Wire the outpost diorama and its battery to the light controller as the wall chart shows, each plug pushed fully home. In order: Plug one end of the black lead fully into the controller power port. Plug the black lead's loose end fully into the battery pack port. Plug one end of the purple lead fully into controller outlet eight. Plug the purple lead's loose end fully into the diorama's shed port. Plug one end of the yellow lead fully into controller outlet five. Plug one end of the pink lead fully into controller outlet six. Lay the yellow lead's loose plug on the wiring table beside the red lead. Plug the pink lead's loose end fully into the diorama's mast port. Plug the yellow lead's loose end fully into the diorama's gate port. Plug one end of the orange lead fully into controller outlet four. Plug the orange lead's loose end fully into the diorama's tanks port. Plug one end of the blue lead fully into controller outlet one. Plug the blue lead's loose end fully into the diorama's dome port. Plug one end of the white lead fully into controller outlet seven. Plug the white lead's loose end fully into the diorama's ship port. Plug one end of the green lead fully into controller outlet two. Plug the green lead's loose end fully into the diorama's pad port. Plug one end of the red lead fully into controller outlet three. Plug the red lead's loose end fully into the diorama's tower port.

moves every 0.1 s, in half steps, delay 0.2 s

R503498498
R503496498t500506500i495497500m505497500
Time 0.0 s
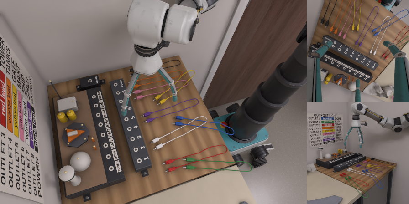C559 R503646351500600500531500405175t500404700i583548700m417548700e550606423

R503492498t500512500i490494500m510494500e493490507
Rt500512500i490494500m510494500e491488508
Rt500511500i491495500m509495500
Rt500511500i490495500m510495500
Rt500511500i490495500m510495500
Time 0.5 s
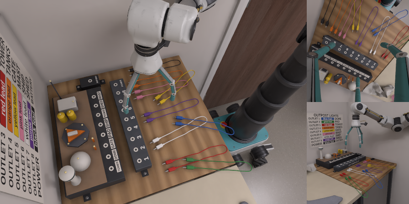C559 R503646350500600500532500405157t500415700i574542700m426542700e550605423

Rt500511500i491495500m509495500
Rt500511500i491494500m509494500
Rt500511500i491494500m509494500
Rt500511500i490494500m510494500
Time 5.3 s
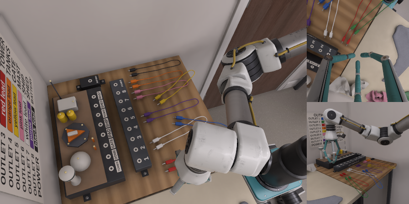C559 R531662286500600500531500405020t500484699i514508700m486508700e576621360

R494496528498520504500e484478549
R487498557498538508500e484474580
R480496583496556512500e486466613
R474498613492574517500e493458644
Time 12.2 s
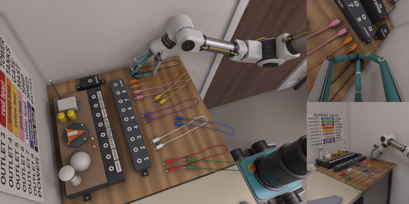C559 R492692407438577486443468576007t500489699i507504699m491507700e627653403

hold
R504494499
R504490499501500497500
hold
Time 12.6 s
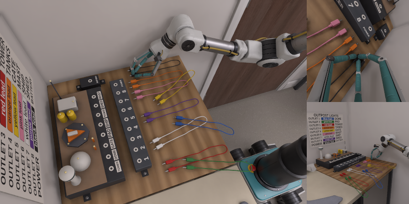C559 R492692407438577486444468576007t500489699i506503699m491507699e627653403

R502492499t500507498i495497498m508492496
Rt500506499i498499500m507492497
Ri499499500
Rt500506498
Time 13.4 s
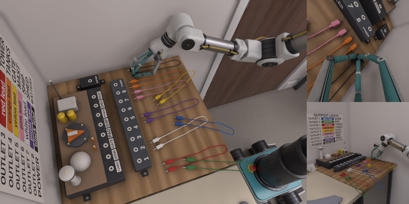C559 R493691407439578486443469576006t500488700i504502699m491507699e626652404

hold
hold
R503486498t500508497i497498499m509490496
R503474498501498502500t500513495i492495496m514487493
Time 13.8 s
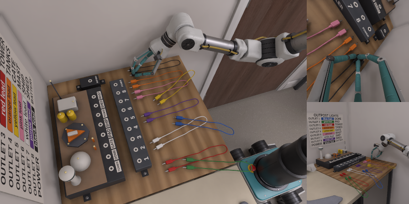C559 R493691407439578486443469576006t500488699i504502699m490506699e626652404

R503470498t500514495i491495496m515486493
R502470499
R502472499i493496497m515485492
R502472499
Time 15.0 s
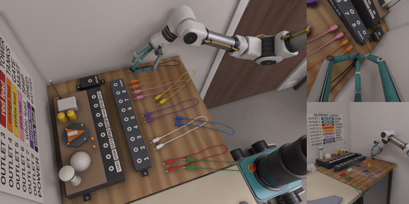C559 R493683407439578486443468576004t500489699i503501698m491506699e625651405

R498420489513488501500t499514494i496497498
R494394484527474504500
R487388477547454505500t499514495i496498499m516483491
R482402469564436506500
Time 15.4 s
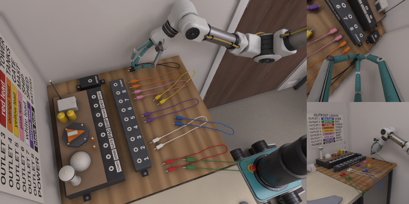C559 R492674406439578487440465572004t500489699i503501698m491506699e624650407

R476434463577422504500
R473468463584416500500
R473490463585412498500
R473496463586410496500t499515494i496497498m517483490
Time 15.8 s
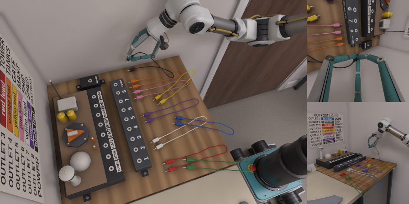C559 R488659401440580495421443523004t500489699i503501698m491506699e615639418

R473496463584408492500t499517493i493496497m519481489
R473496463583410488500t499516494i496497498m517483490
R472496461584410485500t499514495m516484491
R473496463583410483500t499515495i495497498m518482490
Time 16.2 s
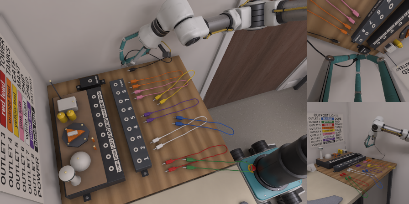C559 R483659395443582506428453449004t500489698i503501698m491506699e606626426

R473496463580412480500t499518493i493495497m520481488
R477498465572418478500t499520492i491494496m522479487
R480514470559434480500t499518493
R488534479542452487500t500517494i482490491m522487490
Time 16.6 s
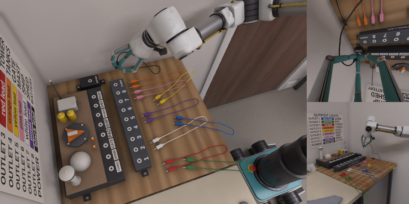C559 R478659389446582518467499406003t500489698i503501698m491506699e595617424

R494564487523472492500t500515495i485492493m519489492
R500582493t500512496i489494495m515490494
R502582496
R503562501501498502500
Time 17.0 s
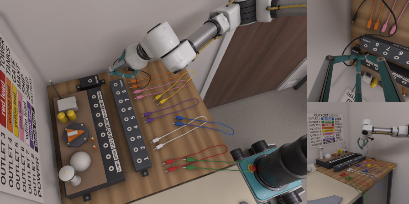C559 R475667386447582523495524403002t500490698i502501698m492507699e590615419

R504534499
hold
hold
hold
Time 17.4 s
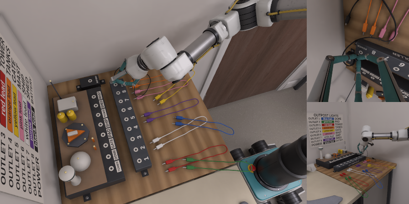C559 R475678386447581523496525403003t500490698i502501698m492508699e592619418

R501500502493500497500
R502502503489500495500
R502504503491500494500
R503506501
R503506498
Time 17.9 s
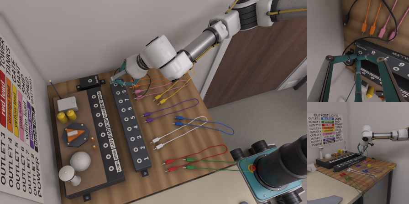C559 R475678386448583520497522402003t500490698i502501698m492508699e592619418

R503506498500498500500
R504508499500494500500
R504506502500486500500
R505506504500476500500t500512496i490494495m516488493
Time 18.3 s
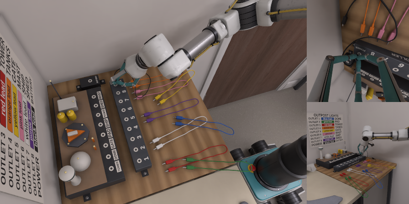C559 R475680386449584519497520402002t500490698i501500697m492508699e592619418

R504508507500468500500t500514495i487493494m518487492
R503508508500464500500t500516494i485492492m520485490
R501506509500464500500t500517494i484491492m521485490
R500500507498466501500t500514495m517485491
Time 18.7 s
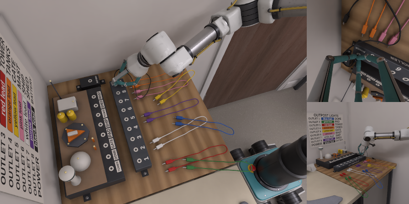C559 R476681386447584512510520403002t500490698i501500697m492508699e594617422

R504496507498470501500
R504496502498480501500t500500502i504502504m499495501
R503496501500490500500i504502504
Rt500502501i503502504m500494501
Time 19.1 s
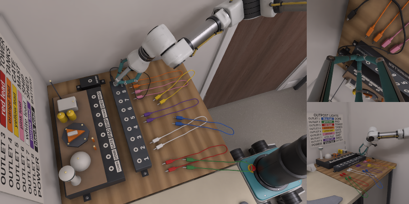C559 R475682387446584500530520407000t500493698i496498695m497507698e597614428

Rt500506500i506503503m502493500
Rt500507499
Rt500504498i504502501m502494498
Rt500508497i499499499m507491496
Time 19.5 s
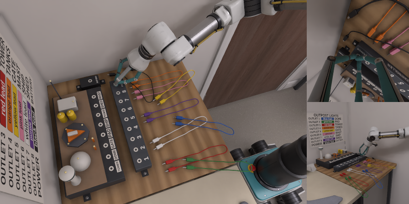C559 R475682387446584498534520408002t500491701i497498698m495508701e597613429

Rt500507497i500500499
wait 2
Rt500506498
Ri500501501e503516491
Re509534482
R502498496e514548474
Re513552470
Rt500505498i501502500e513554465
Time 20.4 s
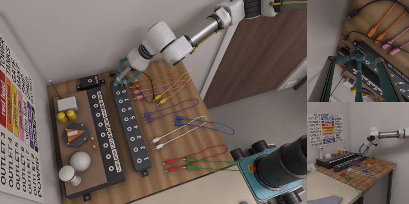C559 R475682387446584498534520408001t500491700i497499697m496508701e598615428

Re512546468
R503496501
R503496501t500505498
hold
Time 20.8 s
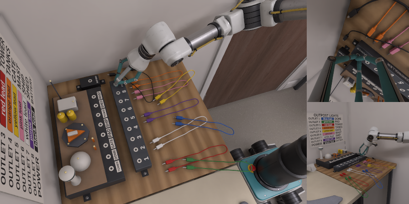C559 R475682387446584498534519408001t500491700i497499697m496508701e600624422

Rt500504498
Ri501503501
hold
R503488498t500504498i502504501m506491497
R503466498t500499499i507506502m501494498
R503438501498504501500t500494500i513510503m495498499
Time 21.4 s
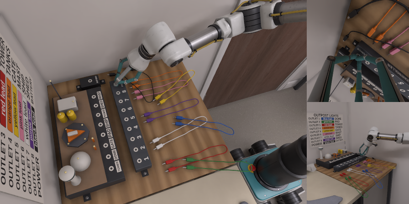C559 R475682387446584498534520408001t500491699i497499697m496508700e601626421

R503406501493510500500t500492500i516512503m491499499
R503396505486524500500
R504412509474542498500t500498500
R504444514465560497500t500501500i501500500m499501500e493512478
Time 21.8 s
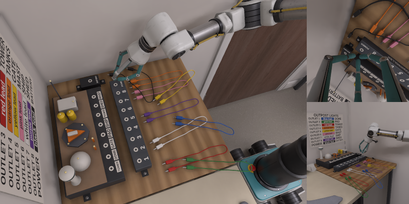C559 R475671387445584498530517406015t500484699i511509699m490506699e600623423

R503470515455576497500e497530463
R504488517448590498500t500501500i500498500
R506496520444598499500t500501500
R506498520444600499500
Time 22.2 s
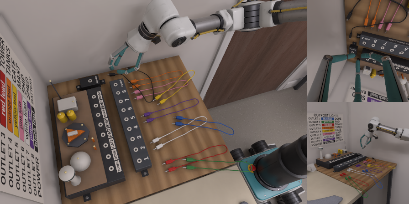C559 R476661390446584499492494400019t500484699i513510699m488507699e598624421

R506496520443600502500i499499500
R507496517443600502500t500501500
R507498517443602502500
R507498517443602502500i500499500
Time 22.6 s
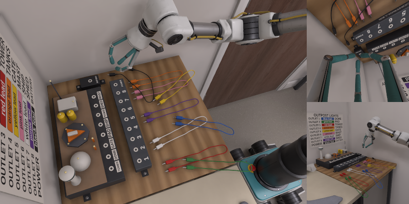C559 R476661394447585502438462432017t500484699i513508699m488507699e599632411

R507498517445602503500
R508496516446602505500
R507496517446602505500
R506496520446602505500
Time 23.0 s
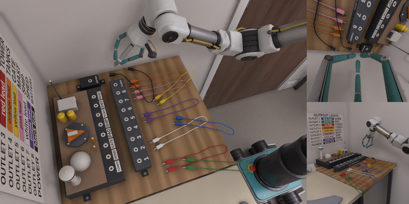C559 R477661398448585505415448498016t500485699i513507699m488507699e598638399

R506498523447600507500
R506504523450596507500
R504518521454586507500
R502538518463570506500
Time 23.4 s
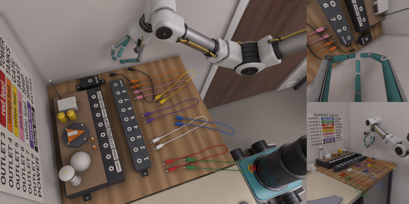C559 R478662402449586507436457564016t500485699i513507699m488507699e596641385

R503568515474550505500
R501590512485532503500
R502602511494516502500
R501594509
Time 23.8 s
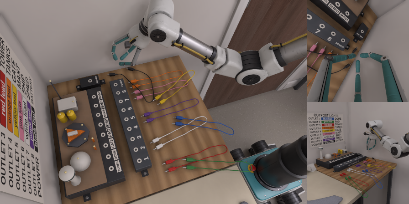C559 R478668405450586509468472590016t500485699i513507699m488507699e595642375

R502570506
R502542503
R503518501
hold
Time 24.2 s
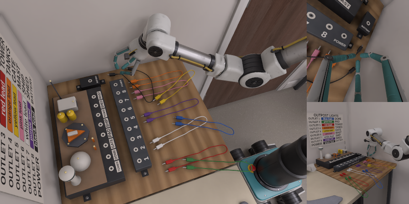C559 R477686407450586510474475593016t500485699i513507699m488507699e599645374

hold
R501508497i499500500m501499500
R502518496t500502500i496498499m504498499
R503524498t500507498i491495497m510494497
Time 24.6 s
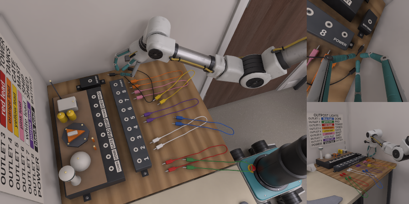C559 R478688407450586510474474593016t500485699i513507699m488507699e600646374

R503520498t500501500i498499500m502499500
R502512499i503502501m497502501
R502506499i505503502
Rt500497501
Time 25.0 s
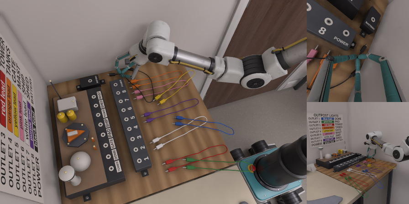C559 R477693407450586510474474593005t500489698i508504698m493504698e600646374

R502504499t500497502m497501501
Rt500499502i498499501m500499501
Rt500502501i496498500m503498501
Rt500503501i495497500
Rt500504501i495497500m504497500
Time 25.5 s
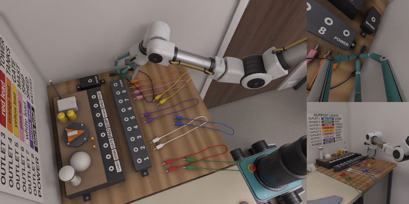C559 R477692407449586510474474593011t500489699i511507700m490506699e600646374

Rt500503501i495497500m504497500
Rt500504500i495497500m504496500
Rt500505500i494496499m505496499
Rt500506500i493496499m506495499
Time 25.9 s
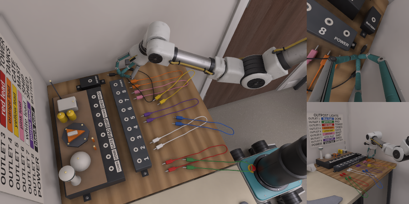C559 R477693407449586510474474593001t500494700i506504700m494505700e600646374

R503504501
Rt500504498i494496497m505495497
Rt500511496i486491494m513491494
Rt500516493i480488490m519487490
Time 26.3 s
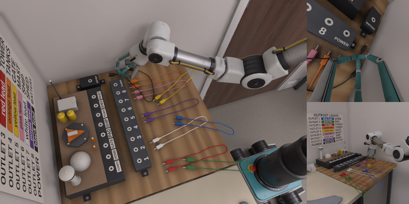C559 R477692407449586510474474593000t500495701i505504702m495505701e600646374

R503502501t500518493i478486489m521486490
R503498501t500517493
R503492501
R504484499
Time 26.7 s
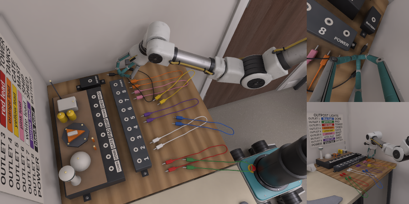C559 R477693407449586510474474593000t500496700i504503701m496504700e600646374

R504478499
R509474499t500513496i484490493m515489493
R511476498t500509497i488493495m511492495
R511482498
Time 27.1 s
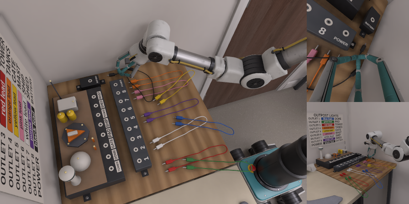C559 R477692407450586510474474593000t500496700i504503701m496504701e600646374

hold
hold
R502496499
hold
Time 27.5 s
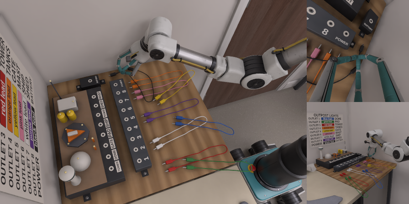C559 R479688407450586510474474593000t500496700i504503701m496504701e601646374

hold
R509494499
R518494498
R529494497
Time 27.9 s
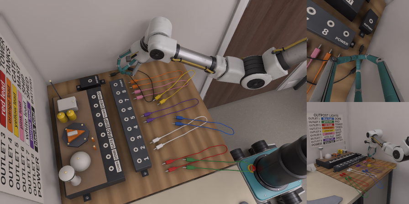C559 R479688407450586510474474593000t500496700i504503701m496504701e601646374

R541494497
R548494497
R555498497
R554504495
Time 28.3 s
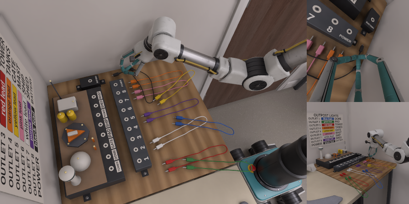C559 R483688407450586510474474593000t500496700i504503701m496504701e604649373

R550508496e543524503
R541512497
R532516498
R521516498
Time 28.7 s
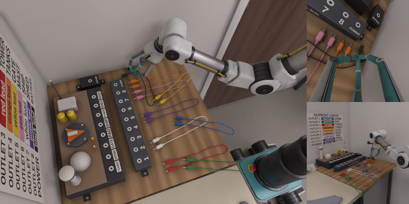C559 R492689406449586510474474593000t500496700i504503701m496504701e612653372

R511512498i489492495m511492495
R506504498t500504498i494495496m506495496
R503500498t500495499i503501498m497500498
Rt500489500i509505499m491503499
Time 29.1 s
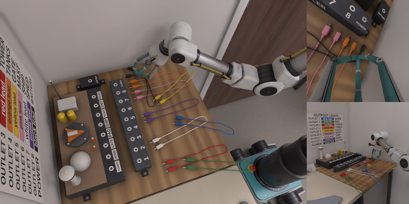C559 R496692406450586510474474593000t500496700i504503701m496504701e616656372

Rt500489499i509505499m490504499
Rt500492500
Rm497502500
Rt500497501
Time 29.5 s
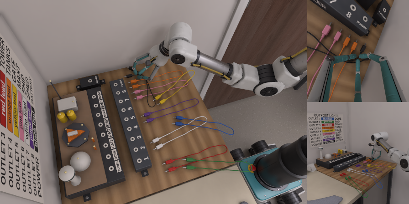C559 R496692406450586510474474593013t500487699i511507700m489506699e616656372

R502496499
R502488499
R502478499
R499468498499496503500
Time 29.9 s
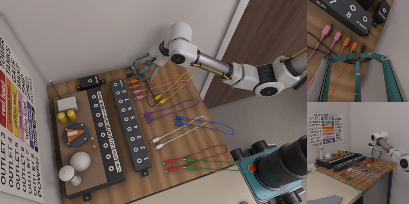C559 R496692406450586510474474593019t500484699i514508699m486508699e616656372

R497466499501492504500t500501500
R492476498500482507500
R486488497501474512500
R483496497500470514500t500501500
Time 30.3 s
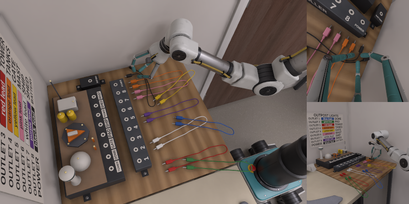C559 R496688406449585509473474593021t500482700i514508699m486508699e615655373

R483496499499470517500
R484496498500474514500
R489496498501478512500
R493494497500486507500
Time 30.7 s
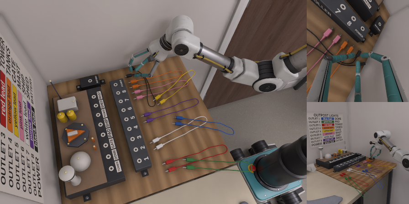C559 R492686405441581500460471587020t500484700i514508699m486508699e617656377

R499496498
hold
hold
hold
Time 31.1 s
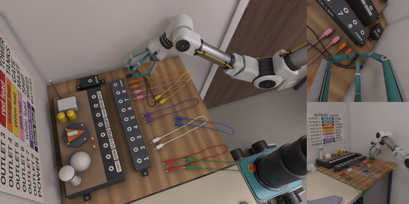C559 R490686404438578493453469582020t500484700i514508699m486508699e618656381

hold
R503498498
hold
hold
R502498499
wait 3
R498508508501486502500
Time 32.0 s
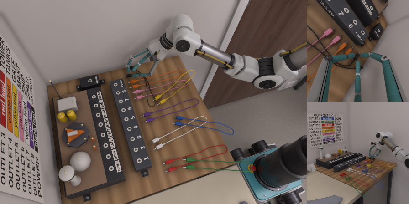C559 R490686404438578493453469582020t500484700i514508699m486508699e619656381

R494518516501474502500
R490526514501476502500
R488524503
R489516495
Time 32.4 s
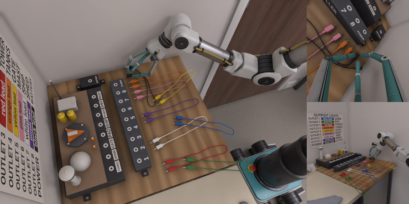C559 R489688405438578489447468579020t500484700i514508699m486508699e618655384

R494506494
hold
R502502499m498499501
Rm497499501
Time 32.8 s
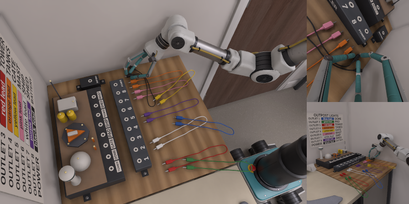C559 R487692405438577486443468576019t500484700i514508699m488509699e617654386

R502500499t500505500i496498500m502497501
hold
Rt500505500i496498500m503497500
Rt500500499i496498500m498499500
Ri496498500
